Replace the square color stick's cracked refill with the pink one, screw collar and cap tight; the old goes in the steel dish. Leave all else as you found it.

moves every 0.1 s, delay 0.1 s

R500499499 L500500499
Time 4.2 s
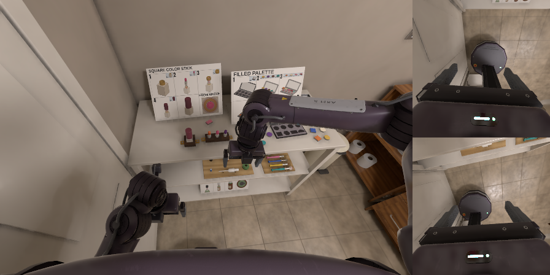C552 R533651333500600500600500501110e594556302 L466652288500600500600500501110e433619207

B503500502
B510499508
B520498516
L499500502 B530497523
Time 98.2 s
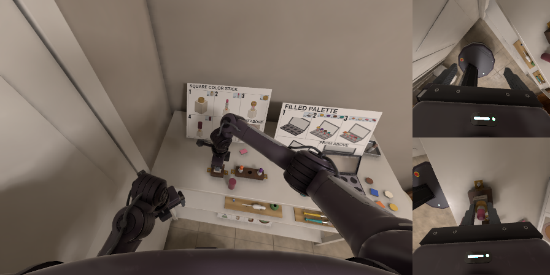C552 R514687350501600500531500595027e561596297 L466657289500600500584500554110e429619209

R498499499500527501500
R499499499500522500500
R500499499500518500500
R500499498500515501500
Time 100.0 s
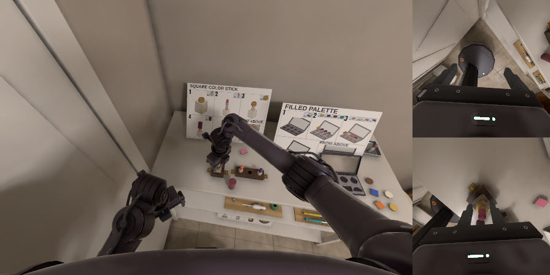C553 R514686350500600500566500575039e561598295 L466657289500600500584500554110e429619209

R501486499500466500500
R501483499500460500500e505486510
R500482499500458500500e505485510
R500482499500458500500
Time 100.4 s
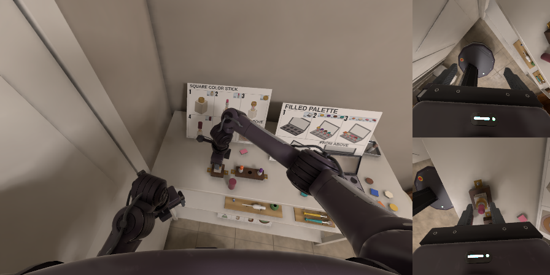C552 R514679350500600500513500599039e564593299 L466657289500600500584500554110e429619209

R500484499500462500500
R501485498500467500500
R502484496500468500500e507483509
R505483493500467500504e513474512
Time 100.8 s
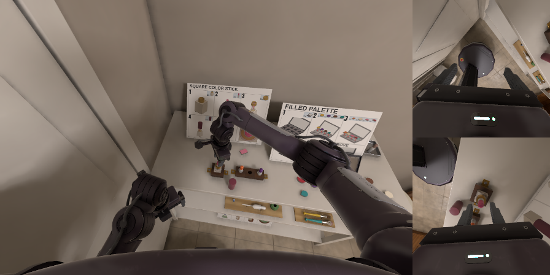C553 R514673350500600500463500593039e566589301 L466657289500600500584500554110e429619208

R515488482500465500500e527472508
R525496470500464500507e538472502
R530503464499464500500e537474498
R529508465499466500500e532484493
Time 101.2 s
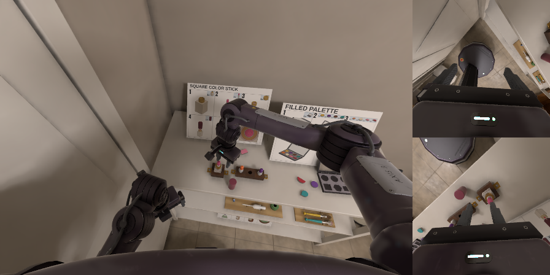C553 R522668341500600501416500555046e583575303 L466657289500600500584500554110e429619208

R520518474499475500500e519499492
R511526484500485500500e507508494
R505524492500493500500
R502517498500498500500
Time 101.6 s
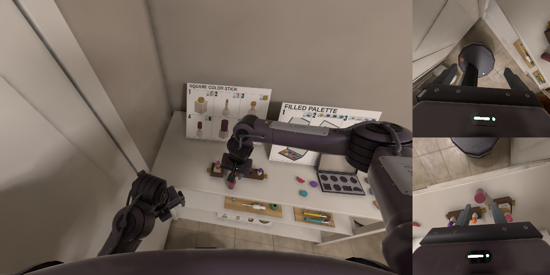C552 R529677331500600500403500524046e588576301 L466657290500600500584500554110e429619209

R500509499
hold
hold
hold
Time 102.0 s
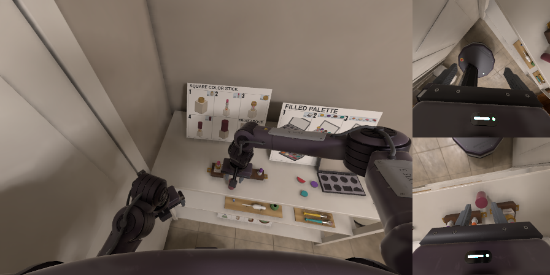C552 R530681331500600500403500524046e587577300 L466657289500600500584500554110e429619209

hold
hold
R499499500
R499499500
hold
